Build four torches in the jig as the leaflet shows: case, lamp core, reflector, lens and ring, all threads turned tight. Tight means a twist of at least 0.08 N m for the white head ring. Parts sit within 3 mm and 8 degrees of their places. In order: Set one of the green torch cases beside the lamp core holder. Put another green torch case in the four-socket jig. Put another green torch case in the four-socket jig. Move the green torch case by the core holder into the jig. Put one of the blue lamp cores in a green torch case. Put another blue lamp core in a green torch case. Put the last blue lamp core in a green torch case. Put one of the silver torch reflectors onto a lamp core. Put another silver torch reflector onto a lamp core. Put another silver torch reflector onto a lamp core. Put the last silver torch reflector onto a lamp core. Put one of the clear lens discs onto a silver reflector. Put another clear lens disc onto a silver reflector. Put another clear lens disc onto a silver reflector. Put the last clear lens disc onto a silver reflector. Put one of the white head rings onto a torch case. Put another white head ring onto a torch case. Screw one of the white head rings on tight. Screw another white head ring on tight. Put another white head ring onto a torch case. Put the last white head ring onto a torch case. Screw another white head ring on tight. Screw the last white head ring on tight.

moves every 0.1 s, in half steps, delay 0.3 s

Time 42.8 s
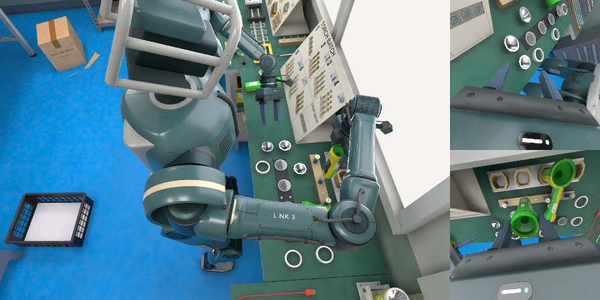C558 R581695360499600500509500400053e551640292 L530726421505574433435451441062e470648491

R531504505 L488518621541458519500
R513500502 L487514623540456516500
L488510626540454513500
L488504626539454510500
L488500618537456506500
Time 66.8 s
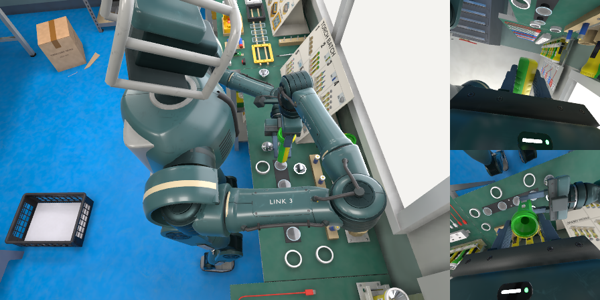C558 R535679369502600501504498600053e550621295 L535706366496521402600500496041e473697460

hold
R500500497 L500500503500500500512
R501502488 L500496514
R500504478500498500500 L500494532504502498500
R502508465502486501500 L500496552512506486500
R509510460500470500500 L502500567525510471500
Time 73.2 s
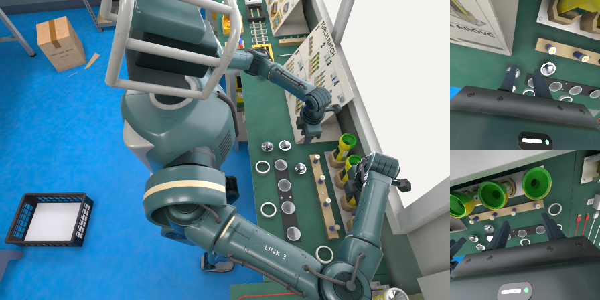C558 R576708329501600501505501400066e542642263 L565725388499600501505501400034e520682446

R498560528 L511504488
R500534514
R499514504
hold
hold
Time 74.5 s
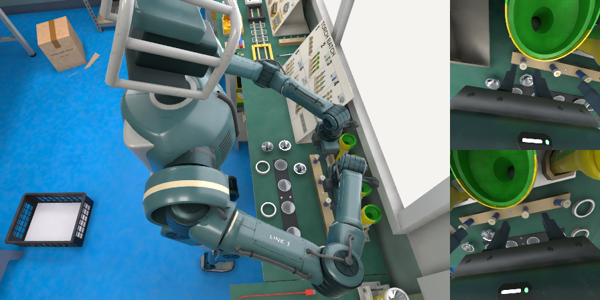C558 R574727338501600500505500400066e544652272 L572729380500600500505500400034e524683438

R500528500 L499524502
R501518498 L500516500
hold
R500502500 L500502500
R500500500500500500479 L500500500500500500478
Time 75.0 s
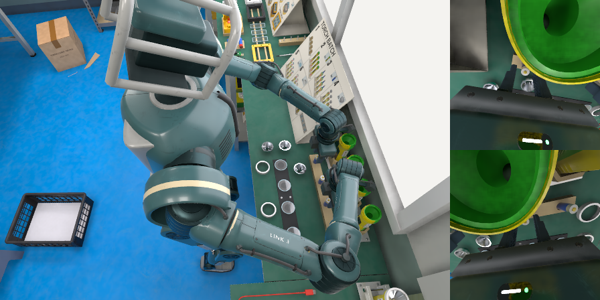C558 R574734338500600500506500400034e544656274 L571735381500600500505500400034e523685438

hold
hold
hold
hold
hold
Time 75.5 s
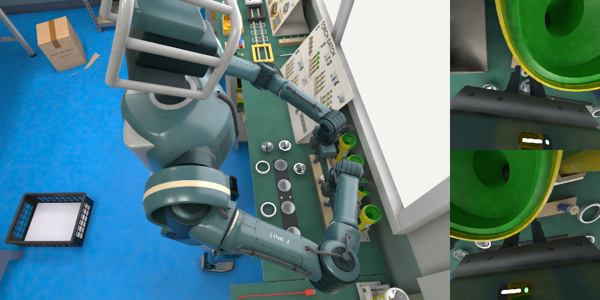C558 R574734338500600500506500400016e544656274 L571735382500600500505500400016e523685438

R500500500500500500496
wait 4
R500488500 L500490500
R500472500 L500474500
R500446500 L503448500
R500422500 L506428499
R500402500 L510408500e531454507
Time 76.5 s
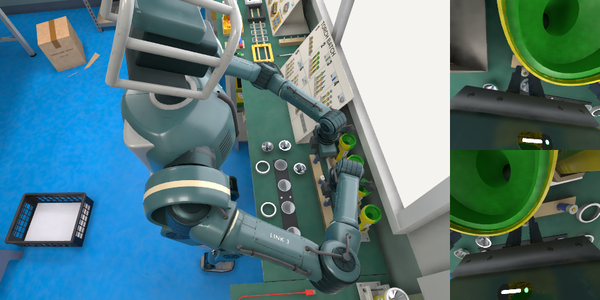C558 R574730338500600500506500400016e544654274 L571731381500600500505500400016e523684439

R500390500 L511394498499500502500e545426517
R503386500 L513388499e548408519
R507392500 L517392500e544402514
R529412503500502500500 L532406500e538406505
R554438503 L547428499e532416493
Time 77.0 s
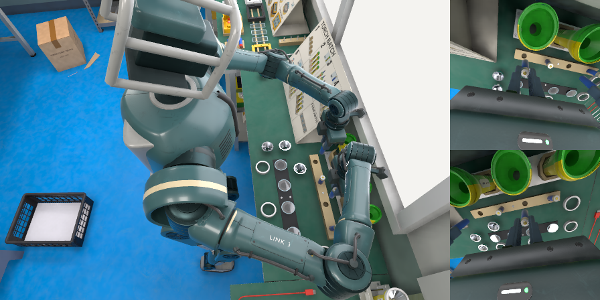C558 R574703338500600500506500400016e545642270 L574705381500600500505500400016e532669441

R574468506 L563458500e525442478
R583488504 L572482502
R565500504 L557496503
R539500503 L535498502
R516500501 L514500500
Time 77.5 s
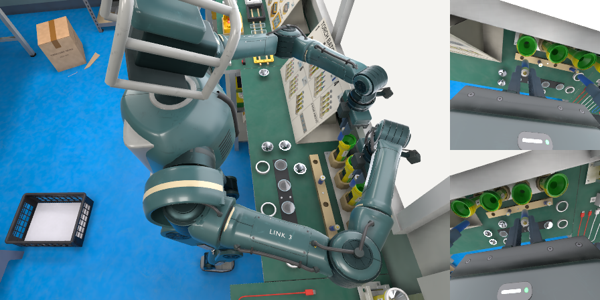C558 R591691339499600500505500400016e548635277 L589691381499600500505500400016e540650438

hold
R500502500
hold
hold
hold
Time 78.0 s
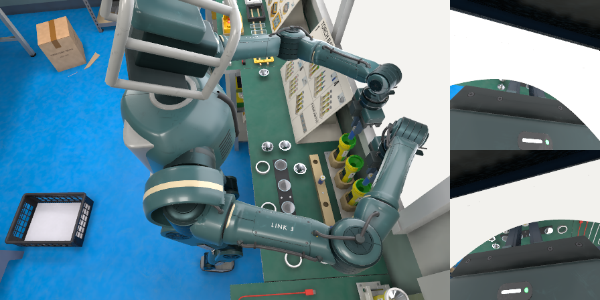C558 R594691339500600500505500400016e549635280 L592691381500600500505500400016e541649435

hold
R500508500 L500508503
R501520498 L499518504
R501536498 L499536504
R500546500 L499546504
R500546500 L500548503
R500540500 L500544500
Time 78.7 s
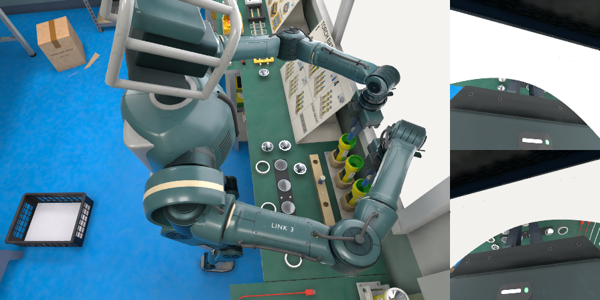C558 R594695339500600500505500400016e549637280 L592695382500600500505500400016e541652436

R500538500 L500540500
R500538500 L500538500
R500530500 L500530500
R500520500500500500510 L498522499500500500510
L500510500
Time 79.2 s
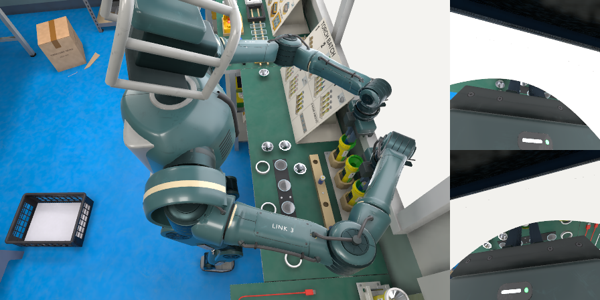C558 R594706339500600500505500400016e548643281 L592707383500600500505500400016e539657435

R500502500
R500502500500500500497 L500504500500500500497
hold
hold
hold
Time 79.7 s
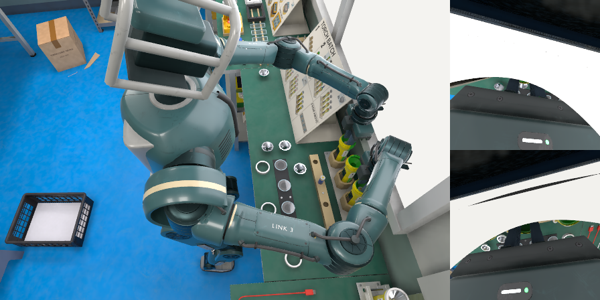C558 R594709339500600500505500400016e548644281 L592710382500600500505500400016e539658435

hold
hold
hold
R500500500500500500503
hold
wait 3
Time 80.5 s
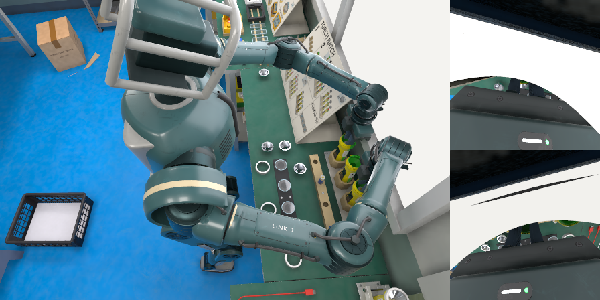C558 R594709339500600500505500400018e548644281 L592710382500600500505500400016e539659435

R500488500500500500497 L500488500
R495476497500498500500 L497476498
R479466485500490500500 L483468483
R456468472500478500500 L468468463
R432484455500464500500 L447482436e504500483
R416506441500454500531 L434504420500500500518e504510473
R430542439499448502500 L438540428e499526470
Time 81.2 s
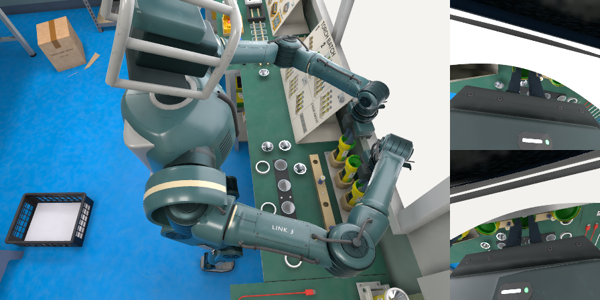C558 R589703336500600500513500401015e547641275 L588704379500600500505500400016e539657435

R457574443500446503500 L454570443
R483594451500450503500 L472592463
R497596456500456500500 L482596477
R500572468500468500500 L488574486
R501542481500480500500 L493544493
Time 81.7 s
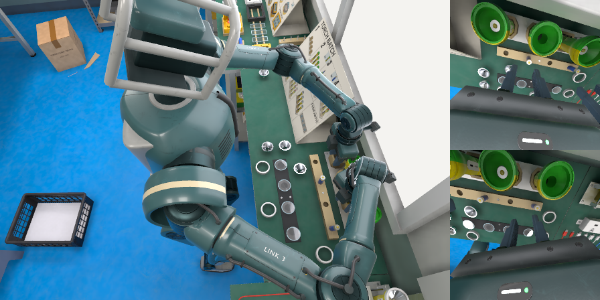C558 R575716321500600500556500417043e538646258 L575717362500600500505500400034e538665428

R500518493 L497518498
R500506497
R500500500500500500500
hold
hold
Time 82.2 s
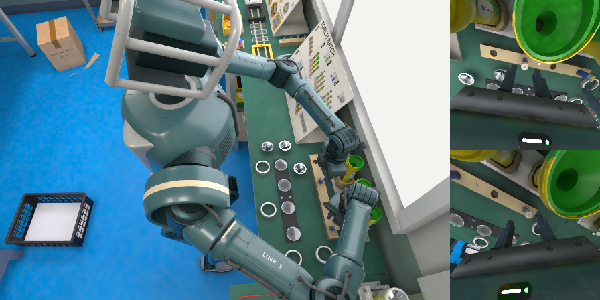C558 R575727317500600500569500428046e536650257 L573728360500600500505500400034e536670426

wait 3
R500510500 L500510500
R500520503 L499520502
R499528502 L497530500
R499528502 L498532499
R500524500 L498526499
R500516500 L500516500
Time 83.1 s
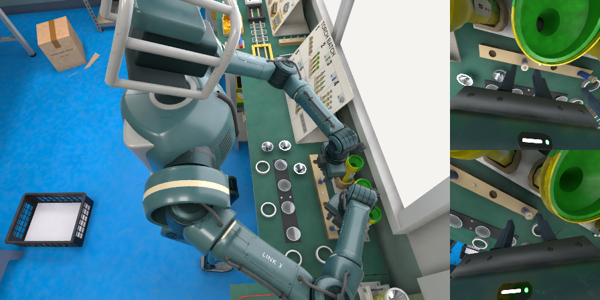C558 R575730317500600500569500428046e537652258 L573730360500600500505500400034e535671425

R500508500
L498502499
hold
R500500500500500500467 L500500500500500500478
hold
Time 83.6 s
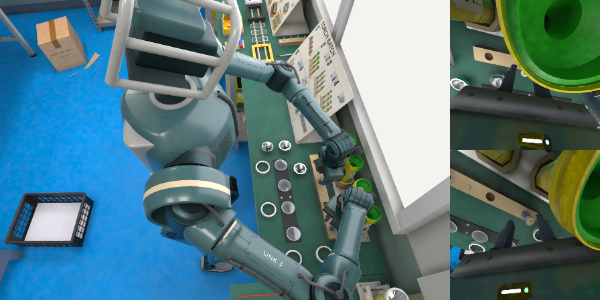C558 R575734317500600500569500428046e537653259 L572735360500600500505500400034e535673425

hold
hold
hold
hold
hold
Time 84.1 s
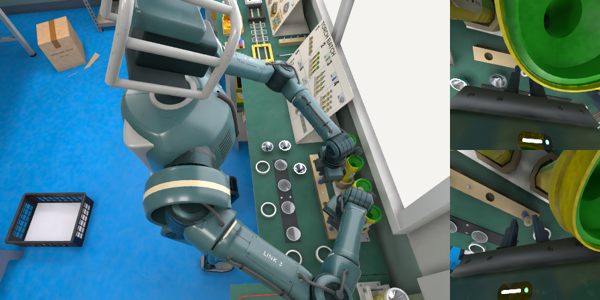C558 R575734317500600500569500428016e537653259 L572735360500600500505500400016e535673425

R500500500500500500496
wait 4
R500486500 L500488500
R500470500500502500500 L500472500
R500440500498508499500 L500446500e513474509
R500416500498518499500e500456486 L500422500e516462511
R500394500500528500500e500446486 L502400501
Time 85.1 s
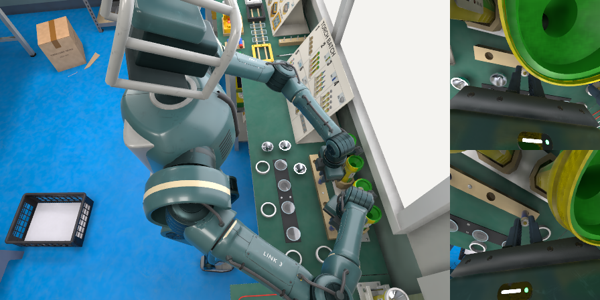C558 R575730317500600500568500427016e537652258 L572731360500600500505500400016e535672425

R500382500500536500500 L502390501
R502378501499540502500 L502386501
R507384500499542502500 L507390500
R528408502500542500500 L529414501
R551440504500542500500 L555440502
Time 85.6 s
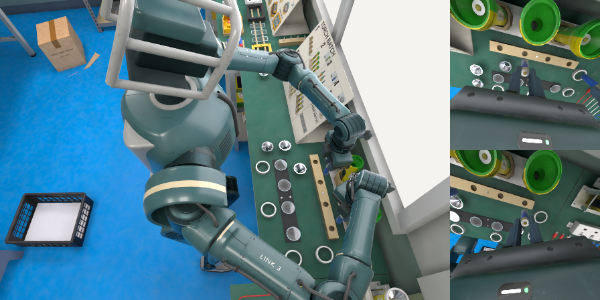C558 R575703317501600500547499411016e536639254 L573706360500600500505500400016e540661427

R575476504500538500500 L575470504500502500500
R587502505500534500500 L583490504
R568512504500524500500 L564500503
R542510503500514497500 L538500502
L516500501
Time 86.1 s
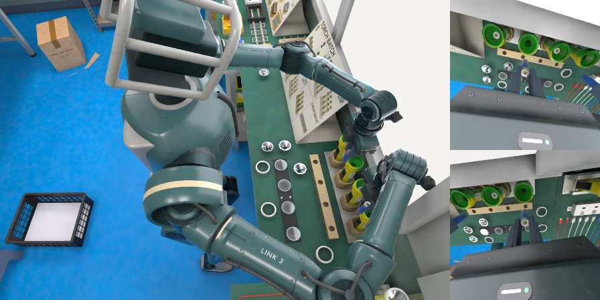C558 R590690318500600500511500401016e541634261 L588692361499600500505500400016e544651420

R504502501
hold
hold
hold
hold
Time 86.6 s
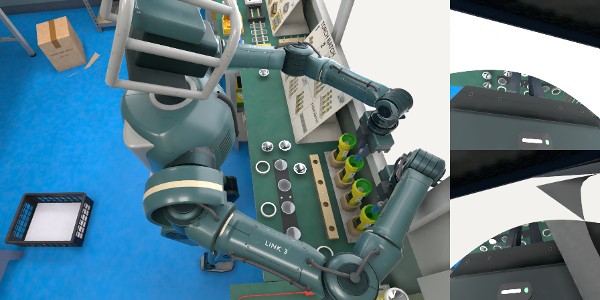C558 R595691318501600499505499400016e543635265 L593692361500600500504500400016e544649417

hold
R500508500 L500510500
R501518498 L503520500e500500500
R501536498 L503536500
R500548500 L502546501
R500548500 L500548500
R500540500 L500540500
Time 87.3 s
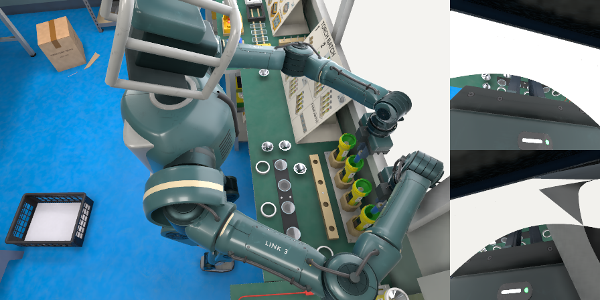C558 R595695318501600499505499400016e543636265 L593696361500600500505500400016e544650417

R500536500 L498536499
R498536499 L500536500
R499530502 L500528500
R499522502502500501510 L500520500500500500510
hold
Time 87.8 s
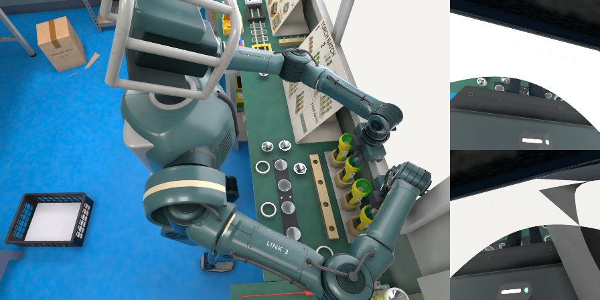C558 R595707318501600499505499400016e543642265 L593708361500600500504500400016e543656417

R500502500500500500500
R500500500500500500497 L497504500500500500497
hold
R500500500500500500491
R500500500
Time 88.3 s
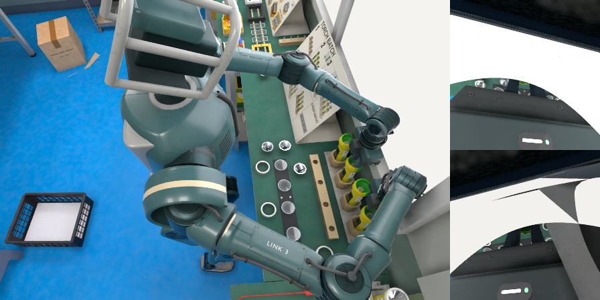C558 R595709318500600500505500400018e543643266 L593710361501600500504500400020e542657417

R500500500500500500510
hold
hold
hold
hold
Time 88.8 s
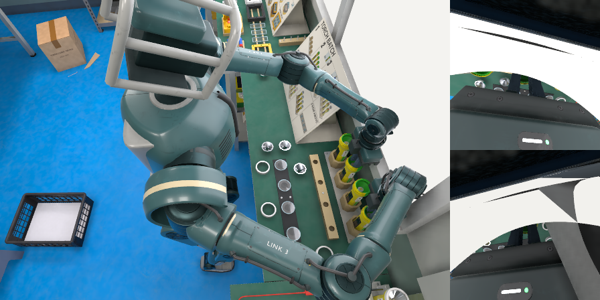C558 R595709318500600500505500400018e543643266 L593710361500600500504500400016e542657417

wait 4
R500488500500500500497 L502488501
R499476502498500499500 L499474504
R487468515 L492464521
R470470535498500499500 L482462546501498498500
R449480562500500497500e506484512 L467470579
R431492581501500496540 L455482603501500498540
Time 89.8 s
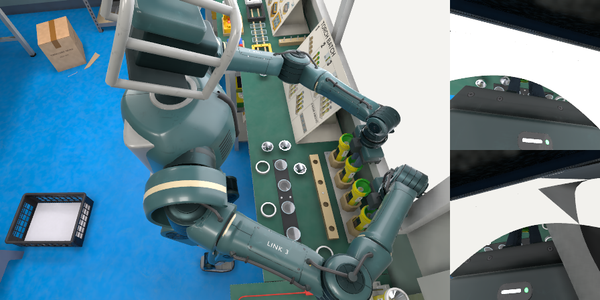C558 R595706318501600499505499400015e543641265 L593706362501600500504500400016e542656420

R422502590501500496540 L449488615500500497540
R421510591501500496540 L447492617501500496540e448502623
R422524590501500496533 L449496618501500496534e439498616
R424538588501500496500 L449502618e430494607
R426546588501500496500 L447516617501500498500
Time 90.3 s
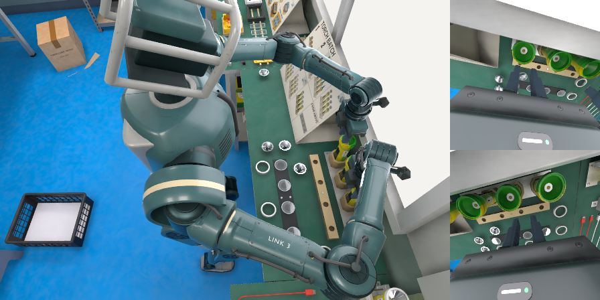C558 R577703340505600499505499400036e546640272 L581700389504600500505500400035e534656449

R428550586502500494500 L447530614501500498500
R426552585502500494500 L451538612501500498500
R426552585501500496500 L451542612500500497500
R428550586501500496500 L451542612501500496500
R428550586502500494500 L451542612
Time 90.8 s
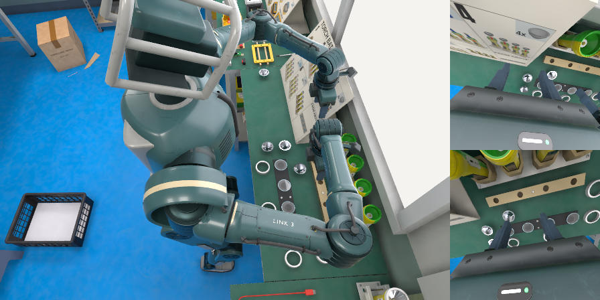C558 R557716364510599500505499400060e550648291 L567705421507600501505500400060e512656475

R426552585502500494500 L449542611502500497500
R428550582501500496500 L449542611501500496500
R433546578501500496500 L451542612
R441540571503500495500 L451542612500500497500
R458528549 L449542611501500496500
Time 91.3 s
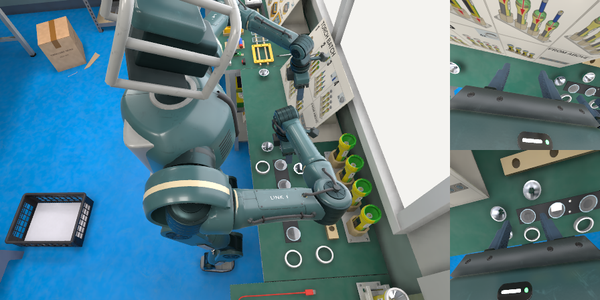C558 R540728385514599500505499400060e546658317 L555715448511599501505501400060e485649489

R475516529501498498500 L449540611501500496500
R489508512 L449540611501500496500
L450542609
L454540604502500497500
L459534593501500496500
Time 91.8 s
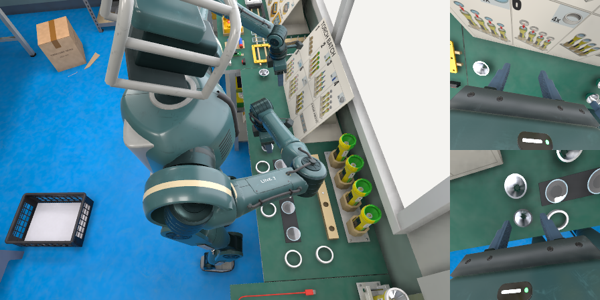C558 R528736399517598500505499400060e539663330 L542727478514599501505500400060e468637492

L470524567
L482514539
L492506514
L498502503
L500500500
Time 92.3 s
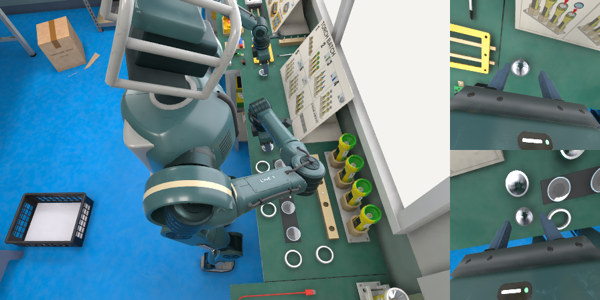C558 R528737399517598501505500400060e539663330 L531736502517599501505500400060e465634492

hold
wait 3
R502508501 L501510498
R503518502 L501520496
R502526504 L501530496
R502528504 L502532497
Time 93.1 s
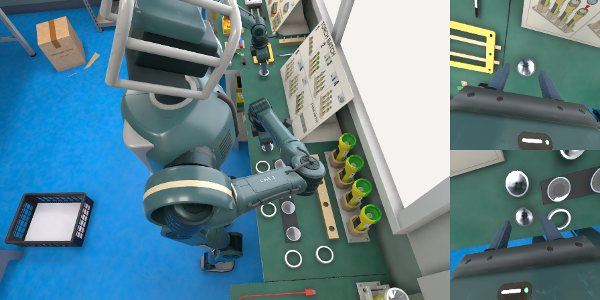C558 R528737399517598501505500400060e539663330 L531737502517599501505500400060e465635492

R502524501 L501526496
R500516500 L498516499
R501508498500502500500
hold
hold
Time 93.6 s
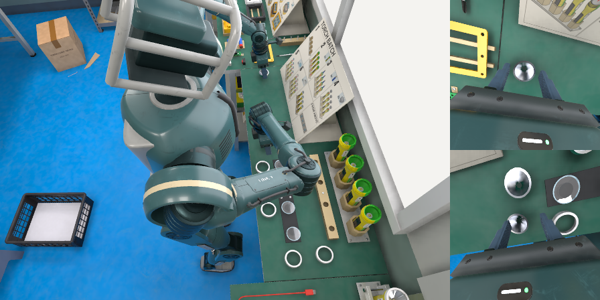C558 R528743400517599501505500400061e538666331 L531743501517599501505500400060e468639492

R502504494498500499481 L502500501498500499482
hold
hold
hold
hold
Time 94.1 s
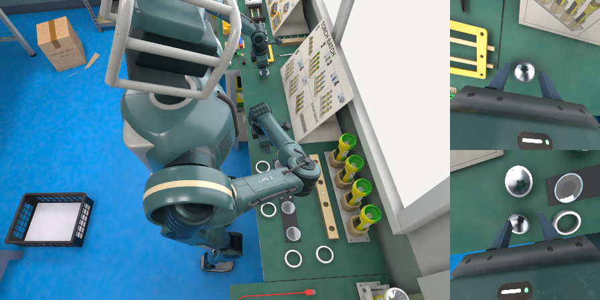C558 R528742401517598503505502400047e538666331 L531744502518598500505500400050e468639492

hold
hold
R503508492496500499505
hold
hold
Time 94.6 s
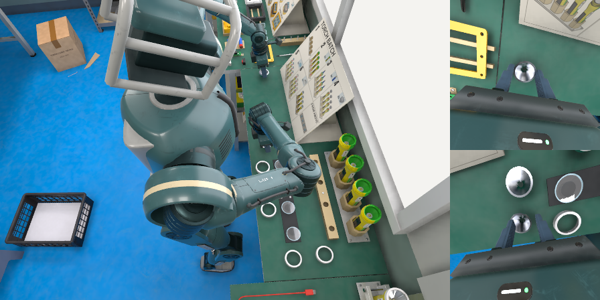C558 R528743401517598503505502400042e538666330 L531744502517598500505500400044e468639492

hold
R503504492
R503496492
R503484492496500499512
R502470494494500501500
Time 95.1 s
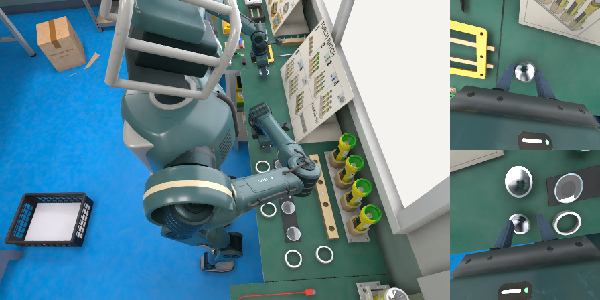C558 R528743400517598502505502400048e538666330 L531744502517598500505500400044e468639492

R501458496
R502462497497500500500
R502474497
R501486498498500499500
hold
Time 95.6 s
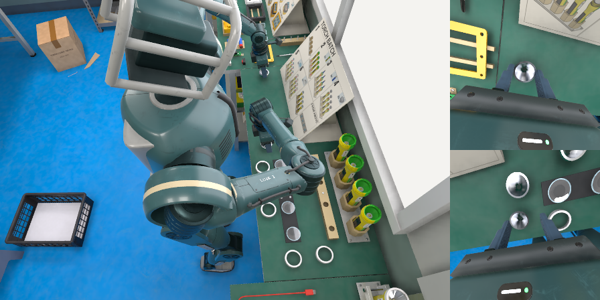C558 R529735399517599500505499400060e540662330 L531744502517598500505500400044e468639492

hold
hold
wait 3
R499508509
R496516517502500501500
R493524520504500501500
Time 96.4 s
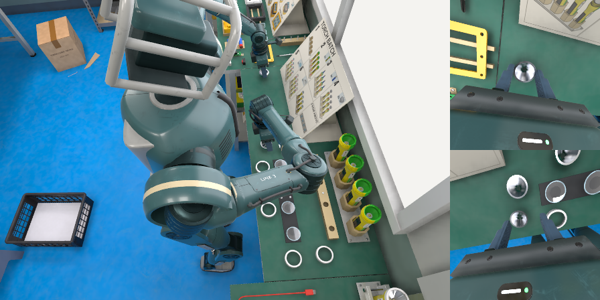C558 R529733399517598499505498400060e540661330 L531744502517598500505500400044e468639492

R493530520
R495532514
R499528504
R500522500
R500516500
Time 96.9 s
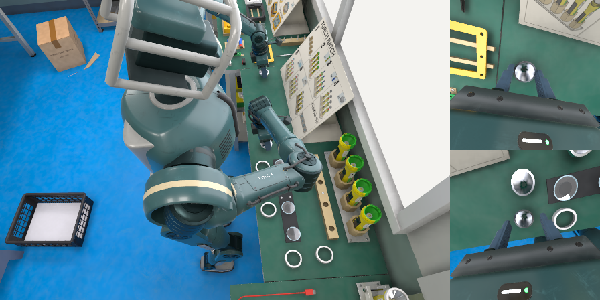C558 R528739403517599501505500400060e537665334 L531744502517598500505500400044e468639492

hold
hold
R500500500500500500482
hold
hold
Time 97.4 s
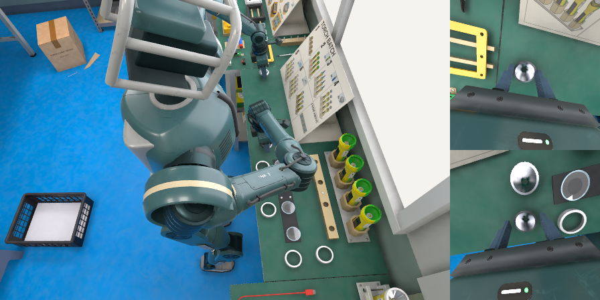C558 R528744403517599501505500400060e536666334 L531744502517598500505500400044e468639492

hold
hold
hold
R501486498 L500486497
R505470496 L503472492
R521452481 L513456475
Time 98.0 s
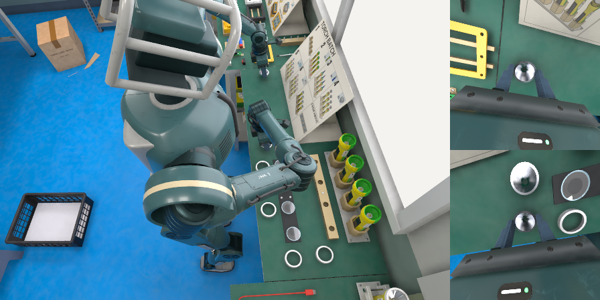C558 R528744403517599501505500400044e536666334 L531744502517598500505500400044e468639492

R538440463 L522448452
R559434444e541464434 L532446423
R574434430 L542450402502498501500
R581436423 L547454391
R583436424 L548456390500500500500
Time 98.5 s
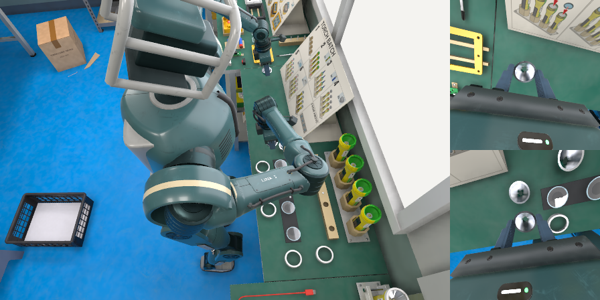C558 R535730396517598501505500400044e543659325 L536732491517598500505500400044e465635492

R582436425 L547456391
R583436424 L547454391e551534497
R584436422 L546454388
R583436424 L548454390
R582436425 L545456390
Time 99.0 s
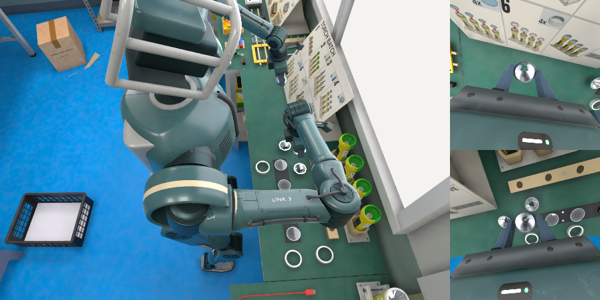C558 R559711373517598501505500400044e550646300 L549718459517598501505500400044e474642491

R583438424 L547454391
R581448423 L548454390
R580464424 L548454390
R575496431 L547454391e603516440
R568524438 L545454390
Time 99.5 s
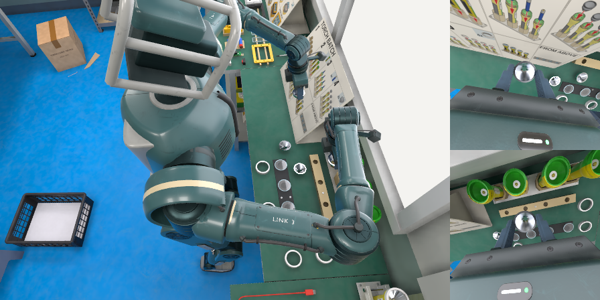C558 R579696354517599501505500400044e549636281 L560707432517599501505500400044e497653484

R547532454 L546456388
R528522473 L550460391
R512510489 L556474400
L565494411
L573518424
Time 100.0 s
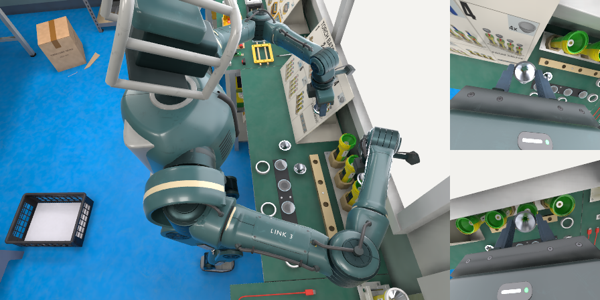C558 R594699339517599501505500400044e547638275 L573695402517599501505501400044e524656463

L574534440
L556530461
L534520480
L515508493
L504504498
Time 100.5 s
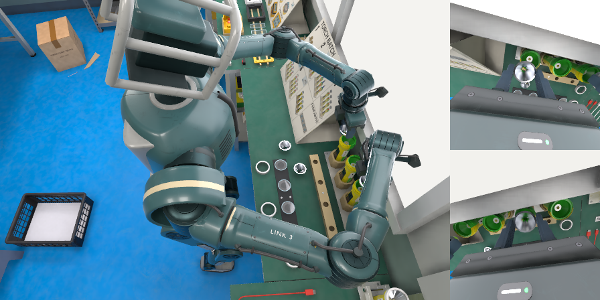C558 R594699339517599501505500400044e547638274 L590699383516599502505501400044e537656442

hold
hold
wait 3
R500508500 L500508503
R503518500 L499516502
R503528500 L499526502
